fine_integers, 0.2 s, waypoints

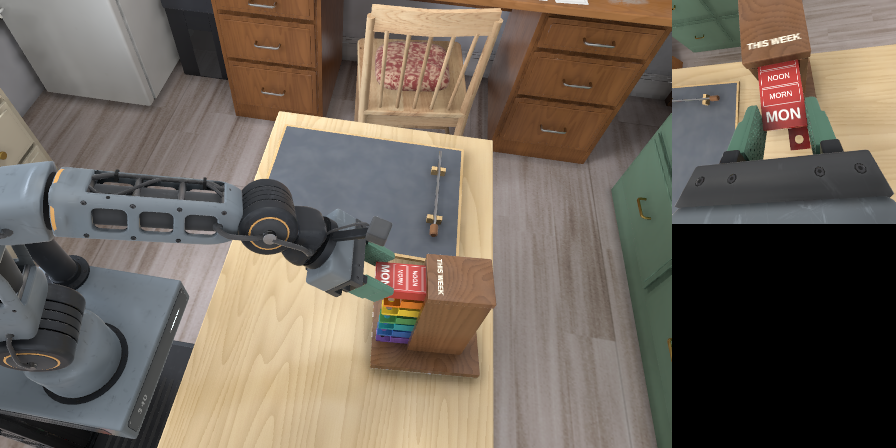R 580 113 218, 77 5 -63, 7 -100 1, 45. Base. Camera 567 -211 809, -8 56 -83, 99 17 1
58016,11323,21755,-28139,-1056,-13327,4520,0,0,0

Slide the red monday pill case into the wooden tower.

60589,11478,21717,-28111,-1058,-13380,3915,10,2,0
